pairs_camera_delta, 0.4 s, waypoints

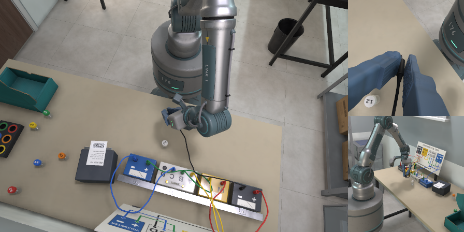R -19 -14 781, -50 -11 86, 82 -39 43, 10. Base. Camera 830, 4 -42 -91

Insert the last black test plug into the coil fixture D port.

position x=+20 y=+22 z=-59 rotation rx=-21.8 ry=+10.4 rz=+11.7 grip=-3 | base forward=+0 left=+0 turn_left=+0.0
